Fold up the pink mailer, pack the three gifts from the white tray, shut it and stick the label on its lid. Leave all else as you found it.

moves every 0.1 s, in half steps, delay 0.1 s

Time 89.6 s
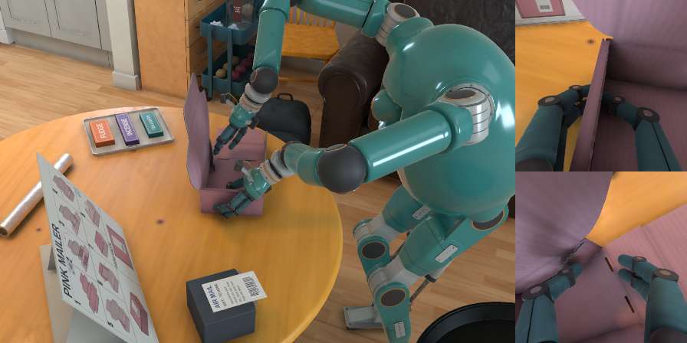C537 R490722585457590498536519591055t500460646i512532646m488533646e531632652 L489735528424565493490499599004t500507642i512486644m488486646e549660470

R550454584513440489500t500501500e560452605
R563476589507452485500t500506499e568466607
R586494585498470476500t500507499
R601506574492488467500
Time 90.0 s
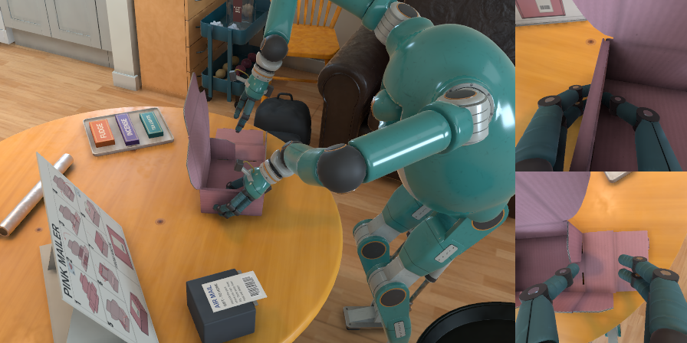C537 R504713603467594490497510599054t500462646i512533646m488533646e545625675 L489735528424565493490499599004t500507642i512486644m488486646e549660470

R590518555491498465500t500503500
R568528535492500469500
R541554517496500480500e503520510
R512574503e477522486
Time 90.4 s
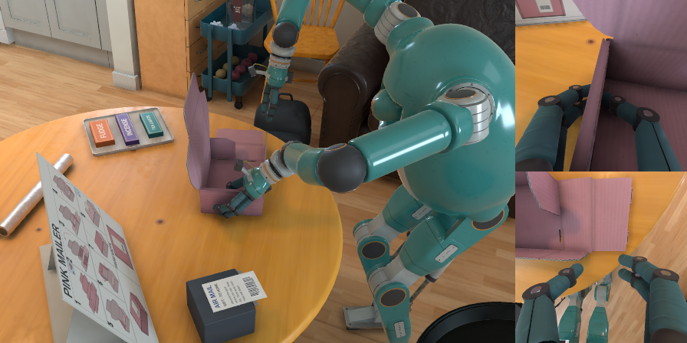C537 R522718614489598483497517598050t500466645i512533646m488533646e553629685 L489735528424565493490499599004t500507642i512486644m488486646e549660470

R461560481501500508500
R421534462502500524500
R410514445506500531500
R421506434510502531500 L500540496
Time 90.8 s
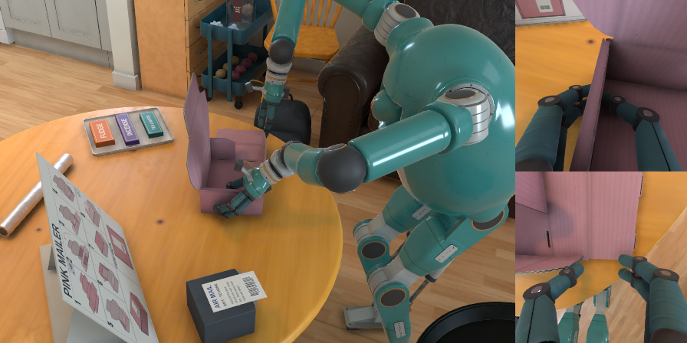C537 R513729609479596484495515599049t500466645i512533646m488533646e543633676 L489735528424565493490499599004t500507642i512486644m488486646e549660470

R448498420514506525500e441502405
R477492412517506517500t500499500e444498387
R504494418515506509500e458496398
R521502435512504503500t500498500e470502415
